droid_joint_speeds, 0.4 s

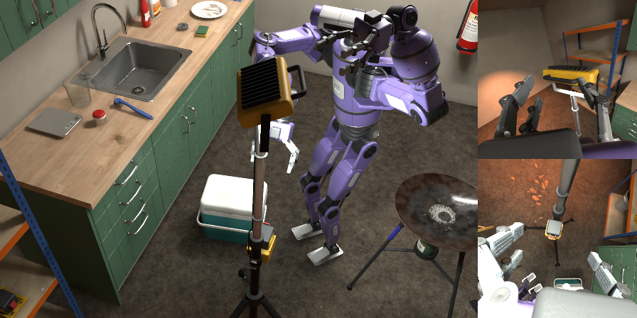R joints 117 15 -78 73 -95 63 -138, 554 327 1226, 37 38 -85, 71 -70 -1, 128. L joints 113 103 -35 91 -105 77 -156, 480 477 1758, 98 16 -10, 16 -99 0, 84. Torso joints 533. Camera 1141 1340 2418, -29 -65 -70, -91 41 0

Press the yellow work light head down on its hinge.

[0.00, 0.00, 0.00, -0.01, 0.00, 0.00, -0.01, 0.00, -0.01, 0.28, 0.10, 0.28, 0.32, 0.31, 0.08, 0.00, 0.000]
